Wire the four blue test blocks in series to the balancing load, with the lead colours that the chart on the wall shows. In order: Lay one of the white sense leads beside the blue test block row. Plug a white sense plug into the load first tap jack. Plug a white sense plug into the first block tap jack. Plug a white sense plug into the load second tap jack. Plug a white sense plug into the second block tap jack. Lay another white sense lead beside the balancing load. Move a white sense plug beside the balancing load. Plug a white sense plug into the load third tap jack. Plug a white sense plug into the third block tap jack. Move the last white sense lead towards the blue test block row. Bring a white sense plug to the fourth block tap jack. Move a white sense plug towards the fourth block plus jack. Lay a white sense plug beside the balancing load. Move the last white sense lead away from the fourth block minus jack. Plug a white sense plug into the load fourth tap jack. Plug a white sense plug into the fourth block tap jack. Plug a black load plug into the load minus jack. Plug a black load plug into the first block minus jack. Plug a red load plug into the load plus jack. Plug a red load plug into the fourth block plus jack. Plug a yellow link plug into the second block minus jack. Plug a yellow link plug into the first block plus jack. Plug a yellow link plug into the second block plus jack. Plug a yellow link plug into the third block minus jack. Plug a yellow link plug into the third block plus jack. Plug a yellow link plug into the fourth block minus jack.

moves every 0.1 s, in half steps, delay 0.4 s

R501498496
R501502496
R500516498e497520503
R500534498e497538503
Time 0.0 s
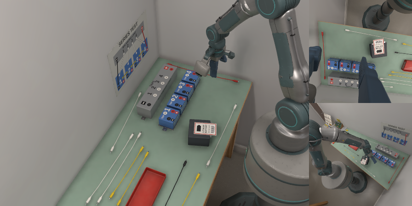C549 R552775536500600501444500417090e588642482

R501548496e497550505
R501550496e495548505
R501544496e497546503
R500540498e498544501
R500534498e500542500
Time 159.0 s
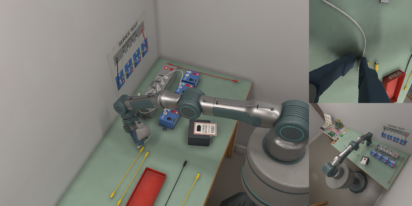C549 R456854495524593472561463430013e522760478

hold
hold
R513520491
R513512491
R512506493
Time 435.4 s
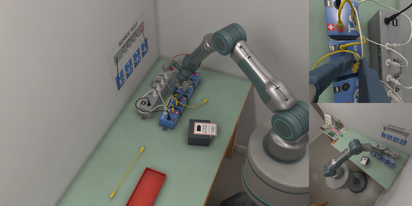C549 R501838564460592498434473570016e562706516

hold
hold
hold
R509476504495506505500
R519460507487512511500
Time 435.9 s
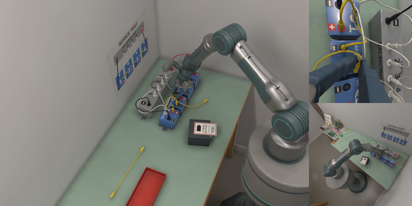C549 R501839564461592497434474570010e562707516

R520460503474522525500
R514472495462532538500
R507478496457538549500
R507478497458542554500
R509480496462546555500
R509480496469546554500
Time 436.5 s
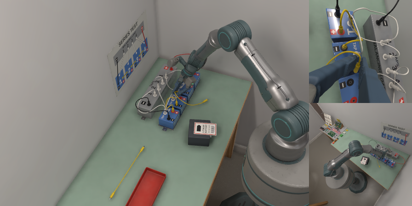C549 R504833565450586491445477580010e567704518

R511486496476544548500
R513492497483540537500
R513504497488530526500
R511512496494520517500
R507512497498510508500
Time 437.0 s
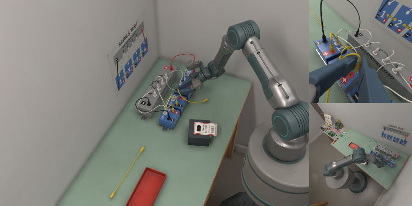C549 R507828565414550495489491599010e578711527

R503502497500504502500
hold
hold
hold
R499504498
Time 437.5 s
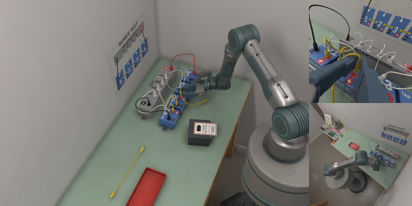C549 R509830565407534510510499599010e580718531

R499510496
R499514496
R499514496
hold
R500502498
hold
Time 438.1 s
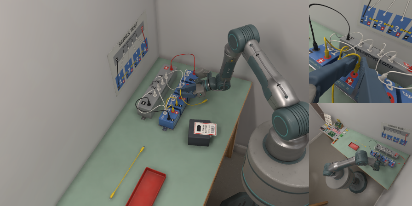C549 R509831565407535510510499600010e580719531

hold
R501498496
hold
R501500496
R501506496
R501514496
R501518496
R501518496
R501520496
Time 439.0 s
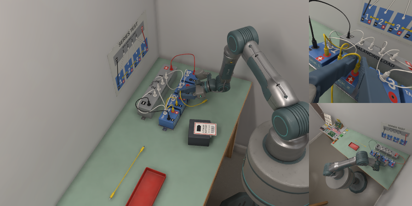C549 R509834565407535510510499600010e580721531

R501520496
hold
R501514496
hold
hold
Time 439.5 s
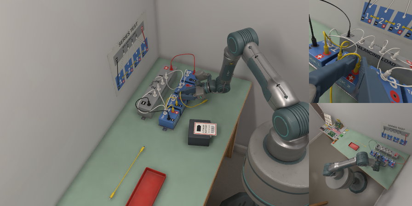C549 R509836565406534510510499600010e579724532

R501510496
R501504496
R501500496
R501496496
R501494496
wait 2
R501494496500500500512
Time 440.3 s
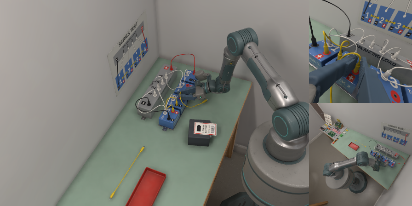C549 R509836565407534510510499600010e579724532

hold
hold
R501498496
hold
hold
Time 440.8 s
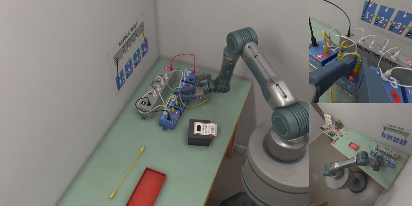C549 R509835565407535510510499600018e579723532

R509496498
R520490501
R535482500
R546474497
R555472493
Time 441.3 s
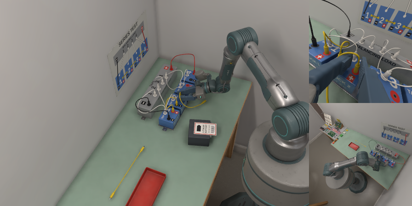C549 R509835565407535510510499600022e579723532

R560472492503502497500
R559480493511504486504
R552490496528504468500
R546500497540500454500
R543506494544494447500
